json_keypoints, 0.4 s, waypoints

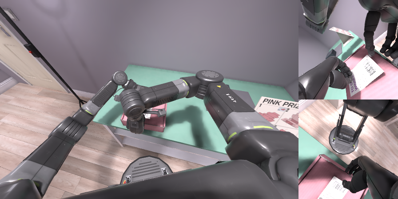R 316 -21 908, 60 -23 -77, -72 28 -64, 25, tips 15 27 125, 21 67 125, 4 67 125, -12 67 122, -28 69 109. L 431 -68 896, -1 -22 -97, 37 90 -21, 0, tips 15 -42 123, 21 -56 125, 4 -55 125, -12 -56 122, -27 -58 109. Base. Head -10 50. Camera 82 -13 1388, 61 -11 -79, -17 -98 1
{"right": {"points": [244.5, 5.9, 1000.3, 332.2, -27.4, 922.3, 300.2, -15.0, 893.8], "thumb": [14.7, 27.2, 124.7], "index": [20.9, 66.6, 125.3], "middle": [3.9, 67.0, 125.0], "ring": [-12.3, 67.4, 121.5], "little": [-27.6, 69.1, 109.3]}, "left": {"points": [432.0, -40.8, 1012.9, 434.7, -58.6, 893.8, 427.3, -76.7, 898.1], "thumb": [14.8, -41.6, 123.4], "index": [20.6, -55.9, 125.1], "middle": [4.2, -55.4, 125.3], "ring": [-12.2, -55.9, 121.8], "little": [-27.2, -58.0, 109.4]}, "base": [0.0, 0.0, 0.000], "head": [-0.174, 0.874]}

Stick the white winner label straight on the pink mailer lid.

{"right": {"points": [209.8, -39.8, 1045.5, 300.9, -74.6, 970.6, 261.9, -59.4, 935.8], "thumb": [14.7, 21.8, 124.7], "index": [20.9, 72.1, 125.3], "middle": [3.9, 71.5, 125.0], "ring": [-12.3, 71.8, 121.5], "little": [-27.6, 74.6, 109.3]}, "left": {"points": [407.5, -30.9, 1010.3, 412.7, -40.5, 889.4, 399.3, -73.7, 897.0], "thumb": [16.1, -23.3, 127.1], "index": [20.5, -55.7, 125.0], "middle": [4.2, -55.9, 124.9], "ring": [-12.3, -55.8, 121.8], "little": [-28.0, -57.5, 109.4]}, "base": [0.1, 0.1, 0.000]}
